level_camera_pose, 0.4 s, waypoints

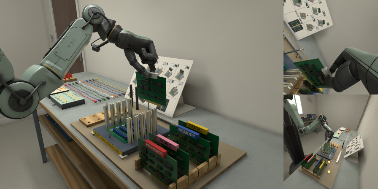R 21 165 733, 40 82 -42, 80 -9 59, 0, tips 19 43 148, 22 69 150, 8 54 76, -14 52 68. Base. Camera 447, -1 32 95, 100 4 0
R505541433540582458580491559000t500500500i500500500m500500500r500500500 B500500500

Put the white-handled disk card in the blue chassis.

R497543454539582458581492559000t502512496i503487495m500499500
